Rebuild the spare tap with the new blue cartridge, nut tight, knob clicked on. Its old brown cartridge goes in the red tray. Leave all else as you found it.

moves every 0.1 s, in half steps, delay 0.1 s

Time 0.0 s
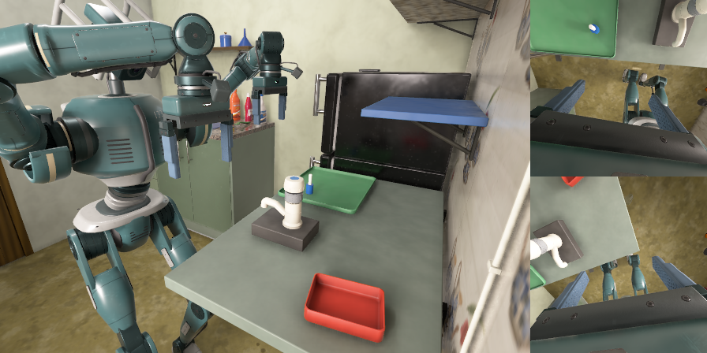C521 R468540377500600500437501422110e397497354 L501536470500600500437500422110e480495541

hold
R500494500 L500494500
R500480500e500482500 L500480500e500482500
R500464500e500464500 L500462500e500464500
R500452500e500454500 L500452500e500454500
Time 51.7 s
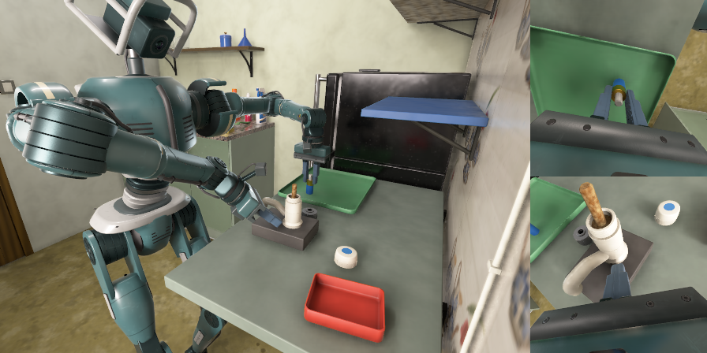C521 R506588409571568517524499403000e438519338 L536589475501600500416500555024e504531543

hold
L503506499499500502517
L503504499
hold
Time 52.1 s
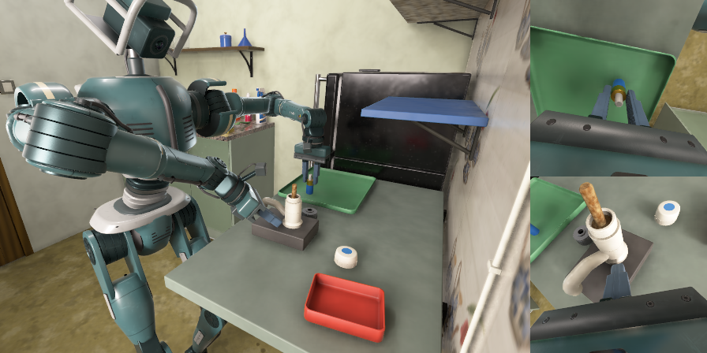C521 R506588409571568517524499403000e438519338 L536590475500600500416500555036e504531543

hold
L501488498
L501468498
L499444490
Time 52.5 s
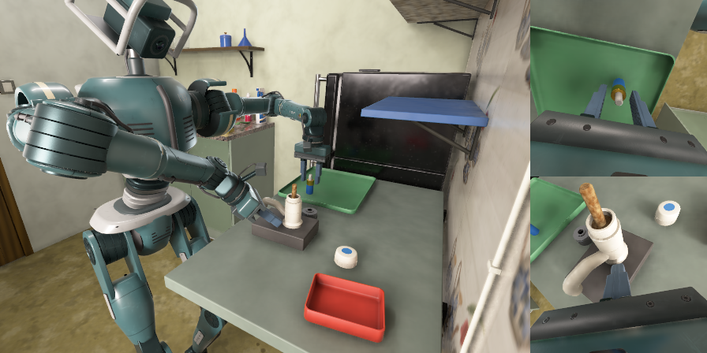C521 R506588409571568517524499403000e438518338 L536586475500600500416500555041e504531543

L495426475
L487424448500500500490
L477440420
L472458402
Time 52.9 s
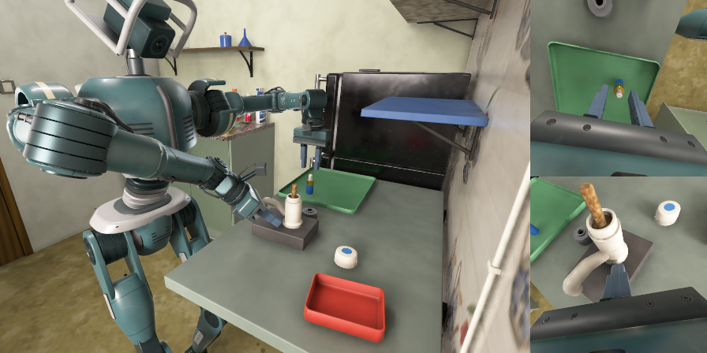C521 R506588409571568517524499403000e438518338 L533572465500600499416501555031e511524537

L467468394
L467470394e555432411
L469470392e547430401
L469472392500500500500e538436396
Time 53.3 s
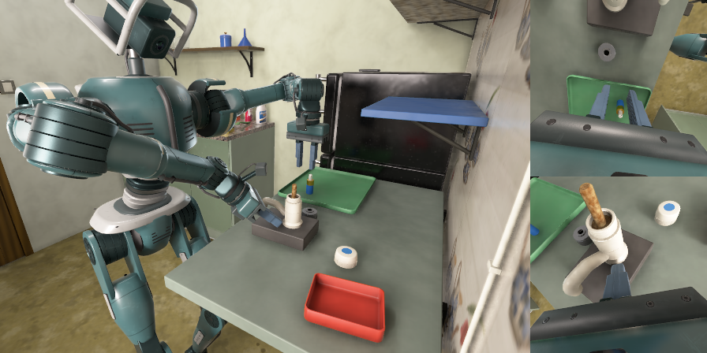C521 R506588409571568517524499403000e438518338 L525565443500600500416500555031e523510518

L467476391e530444390
L469482392
L469488395
L474496410
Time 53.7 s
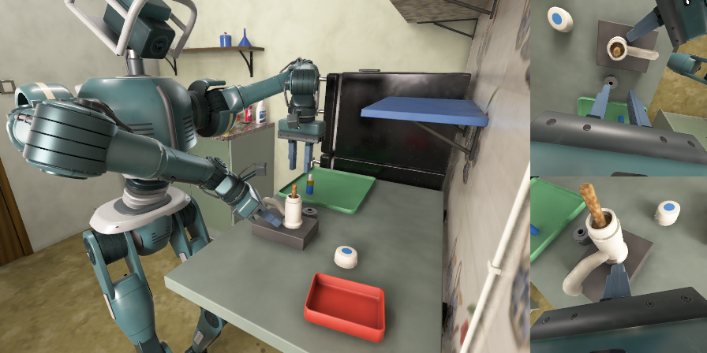C521 R506588409571568517524499403000e438519338 L518560421500600500416500555031e529500495

L481500432
L491502460
L499500483
hold
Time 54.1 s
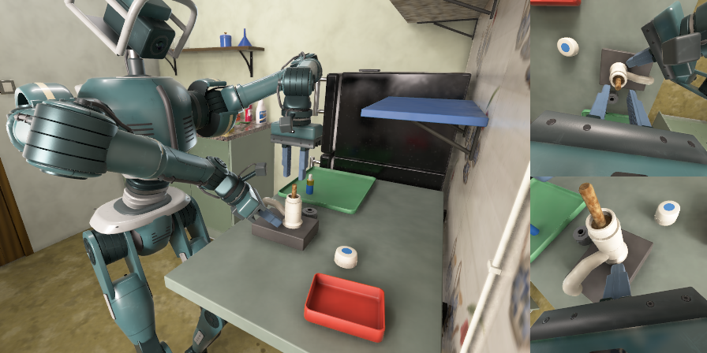C521 R506588409571568517524499403000e438519338 L515560411500600500416500555031e529498485

hold
hold
hold
L503518499
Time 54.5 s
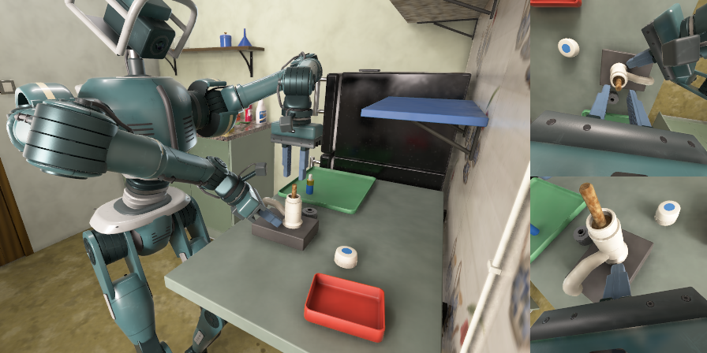C521 R506588409571568517524499403000e438519338 L515560411500600499416500555031e529498485

L504534498
L504546498
L504546498
L501540498
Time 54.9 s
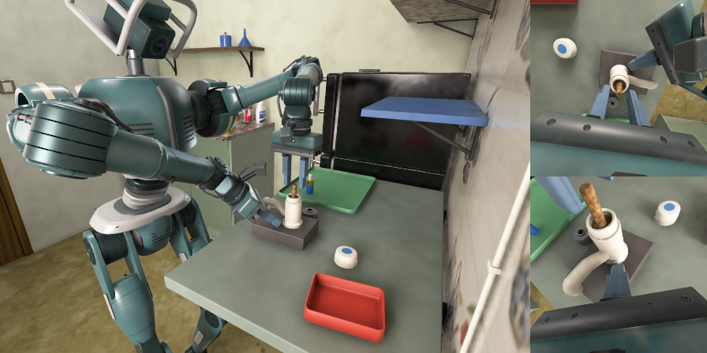C521 R506588409571568517524499403000e438519338 L515568411500600499417500555031e530501484

L503528499
L503516499
hold
hold
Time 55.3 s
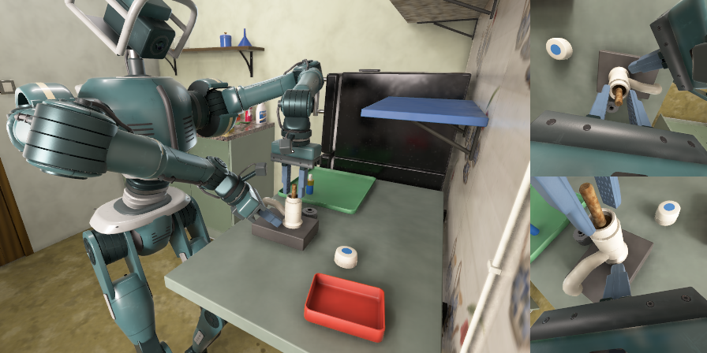C521 R506588409571568517524499403000e438519338 L515572411500600499417500555031e531503483

L503502499500500500470
hold
hold
hold
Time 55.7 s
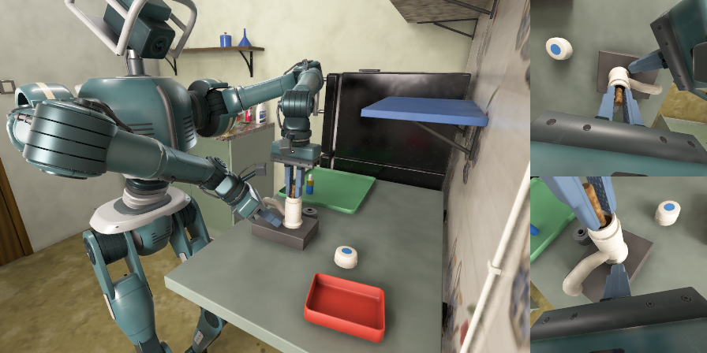C521 R506588409571568517524499403000e438519338 L515572411500600499417500555011e531503484

hold
hold
hold
hold
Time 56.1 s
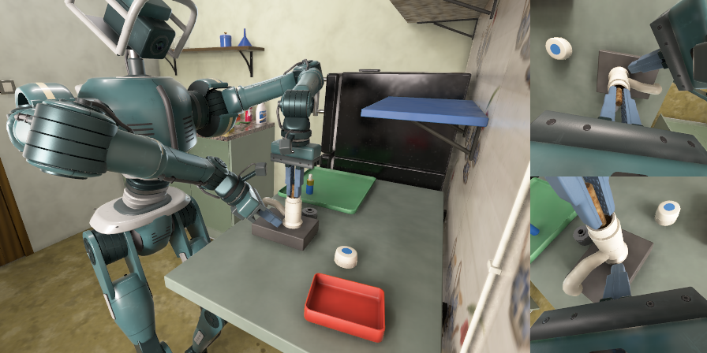C521 R506588409571568517524499403000e438519338 L515572411500600499416500555011e531503484

L504492498
L503482499
L501474498
L501470498e493480503
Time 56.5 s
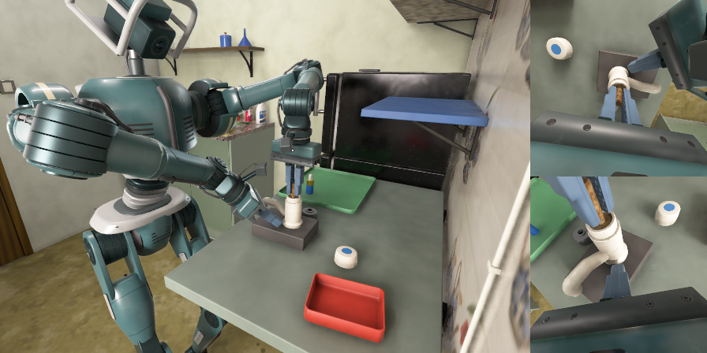C521 R506588408571568517524499403000e438518338 L515570411500600500417500555011e531502484

L501466498
L501456498
L503456499
L502462501
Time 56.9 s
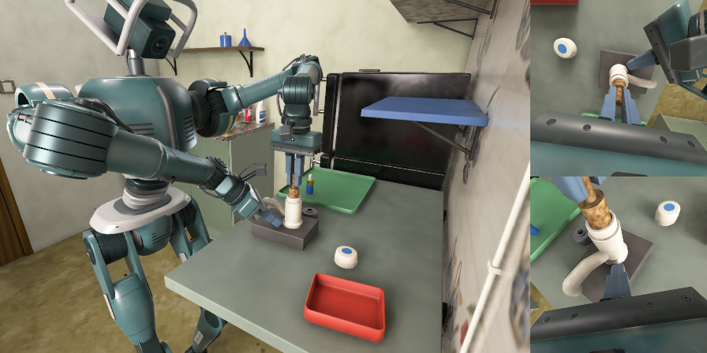C521 R506588408571568517524499403000e438518338 L515562411500600499416501555011e529498485

L502480501
L503496499
L503510499
hold
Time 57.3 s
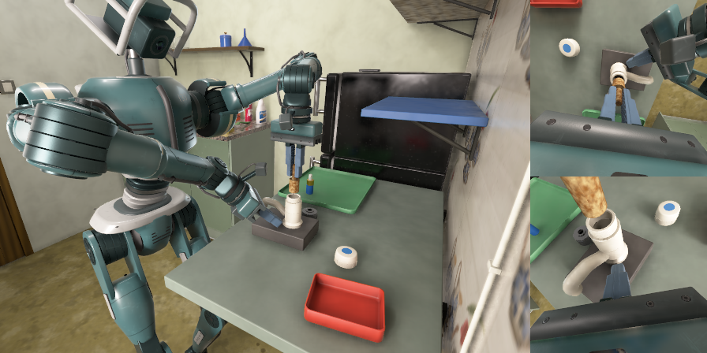C521 R506588409571568517524499403000e438518338 L515559411500600499417501555011e529497485

L503506499
L503500495
L507494483
L509490465
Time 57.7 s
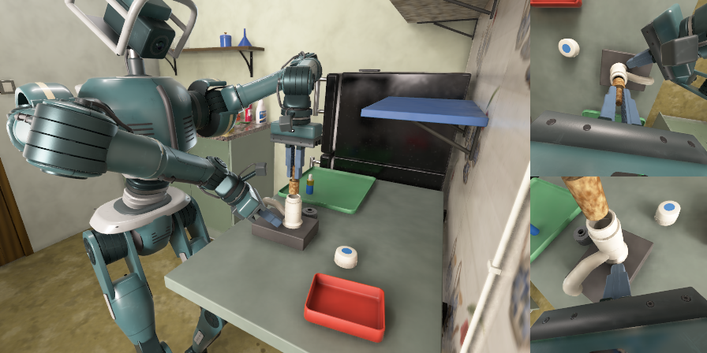C521 R506588409571568517524499403000e438519338 L515559410500600499416501555011e529497484

L515492438
L521500415
L523510400
L524516396
